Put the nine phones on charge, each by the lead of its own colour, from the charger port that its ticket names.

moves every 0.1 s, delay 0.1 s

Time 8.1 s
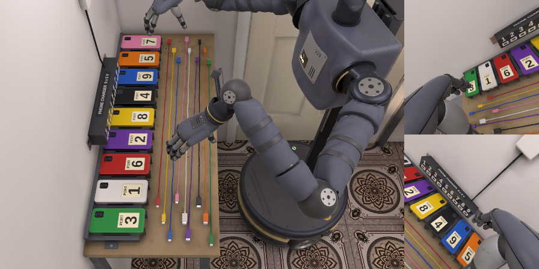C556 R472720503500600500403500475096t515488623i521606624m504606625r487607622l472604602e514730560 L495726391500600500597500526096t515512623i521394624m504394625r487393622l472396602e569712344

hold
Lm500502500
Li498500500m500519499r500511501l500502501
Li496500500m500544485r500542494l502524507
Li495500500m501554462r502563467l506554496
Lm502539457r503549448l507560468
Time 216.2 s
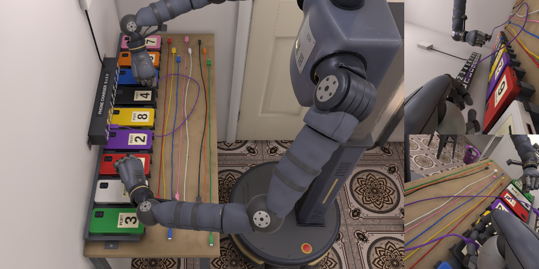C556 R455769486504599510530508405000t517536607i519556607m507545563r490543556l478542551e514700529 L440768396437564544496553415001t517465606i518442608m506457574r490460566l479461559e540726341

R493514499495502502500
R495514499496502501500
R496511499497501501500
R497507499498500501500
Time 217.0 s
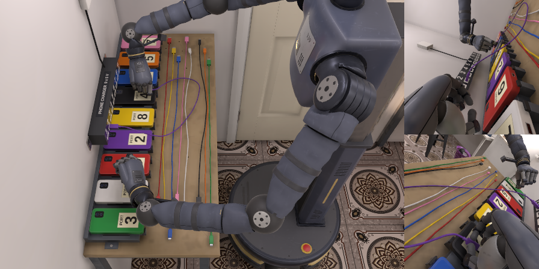C556 R451778485500600500527500404000t517536607i519556607m507545563r490543556l478542551e513705522 L440768396437564544496553415001t517465606i518442608m506457574r490460566l479461559e540726341

hold
R505500504500502500500
R510499509500503500500
R517498515500503500500
R522497519500505500500
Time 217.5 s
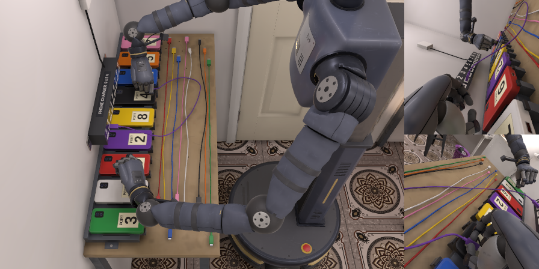C556 R453778487500600500524500403000t517536607i519556607m507545563r490543556l478542551e516706527 L440769396437564544496553416001t517465606i518442608m506457574r490460566l479461559e540726341

R526498522500506500500
R526498522499505500500e524498537
R524500521499505500500e523496532
R522504520500505499500
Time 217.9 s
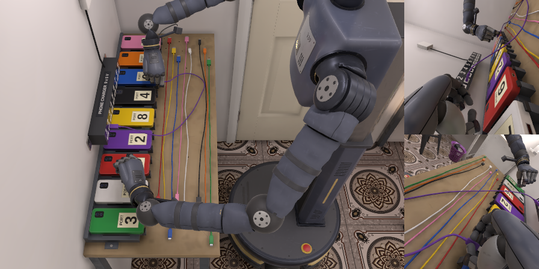C556 R464777496500600500517500401000t517536607i519556607m507545563r490543556l478542551e526706544 L440768396437564544496553415001t517465606i518442608m506457574r490460566l479461559e540726341

R520507520500504499500t504522481i503484491
R519509520500504500500
R518510519500504500500
R517510518500504500500
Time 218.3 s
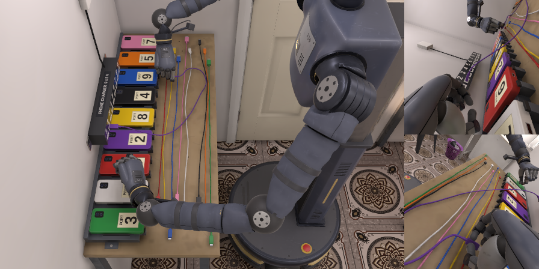C556 R473780505500600500510500401000t518536607i519556607m507545563r490543556l478542551e536706554 L440768396437564544496553415001t517465606i518442608m506457574r490460566l479461559e540726341

R513510514
R508510509500501500500
R503510504
R501510502
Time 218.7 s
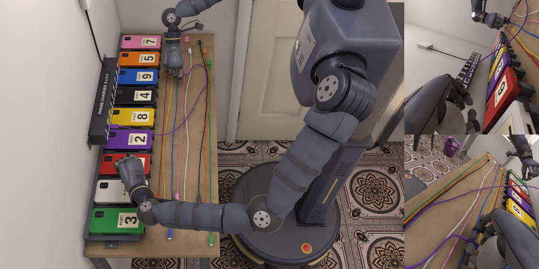C556 R479784511500600500506500400000t518536607i519556607m507545563r490543556l478542551e542706558 L440768396437564544496553415001t517465606i518442608m506457574r490460566l479461559e540726341

R500507500
R500504500
R501502500
hold
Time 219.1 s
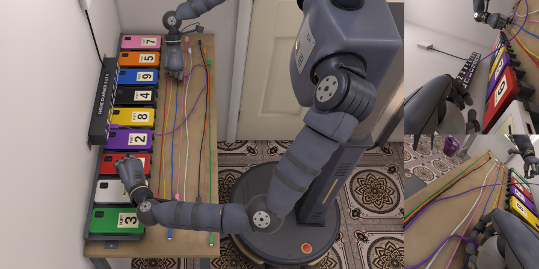C556 R479788511500600500506500400000t518536607i519556607m507545563r490543556l478542551e542708557 L440768396437564544496553415001t517465606i518442608m506457574r490460566l479461559e540726341

R500500500
hold
hold
R499498500
R497497502
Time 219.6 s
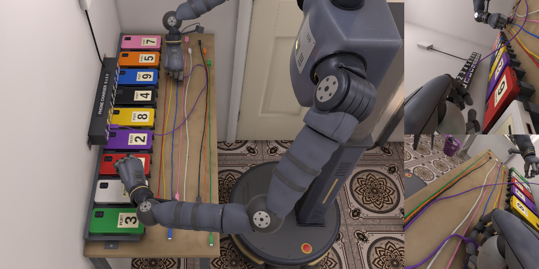C556 R479788511500600500506500400000t518536607i519556607m507545563r490543556l478542551e542708557 L440768396437564544496553415001t517465606i518442608m506457574r490460566l479461559e540726341

R494496504
R491496505
R488497506
R487498508
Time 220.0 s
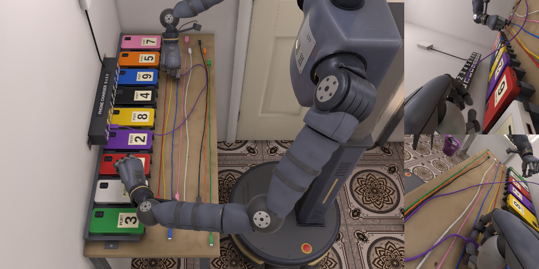C556 R476786513500600500506500400000t518536607i519556607m507545563r490543556l478542551e541707556 L440768396437564544496553415001t517465606i518442608m506457574r490460566l479461559e540726341

R486499508
R486500508
R488500507
R491501505502501500500
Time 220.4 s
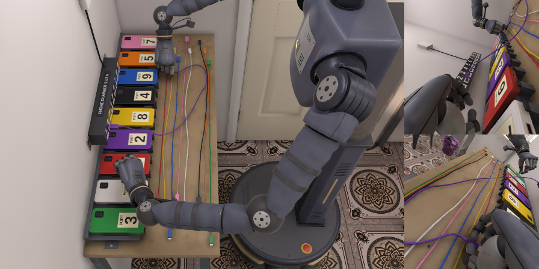C556 R470786517500600500506500400000t518536607i519556607m507545563r490543556l478542551e536708553 L440768396437564544496553415001t517465606i518442608m506457574r490460566l479461559e540726341

R495503503504501500500
R499504501504500501500
R501504500504500501500t504523480i503484492
R502503500503500500500e498496501
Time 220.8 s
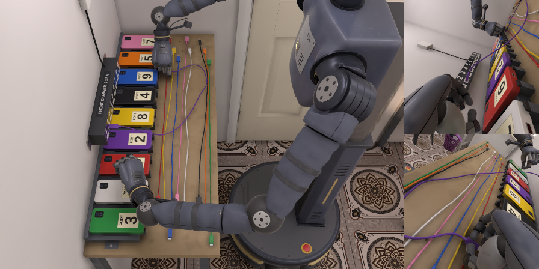C556 R468787518500600505505505400000t518536607i519556607m507545563r490543556l478542551e534708551 L440768396437564544496553415001t517465606i518442608m506457574r490460566l479461559e540726341

R501502499
hold
hold
R500499500
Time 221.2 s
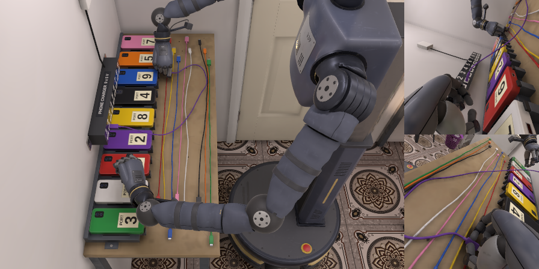C556 R468788518500600507505507400000t518536607i519556607m507545563r490543556l478542551e534707551 L440768396437564544496553415001t517465606i518442608m506457574r490460566l479461559e540726341

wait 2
R500500500
R500501501
R500502501
R500502501t503519487i503488494
Rt501507495i501495498
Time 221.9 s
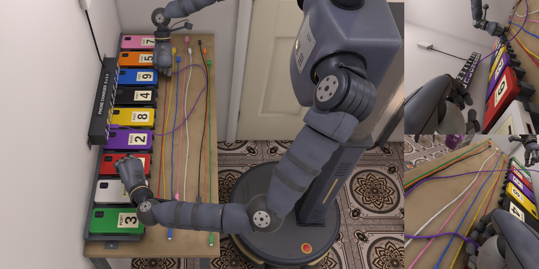C556 R468788518500600507506507400000t518536607i519556607m507545563r490543556l478542551e534707551 L440768396437564544496553415001t517465606i518442608m506457574r490460566l479461559e540726341

Rt500499500i500501500
Rt500498500i500502500
Rt500497500i499504500
Rt500495500i499504500
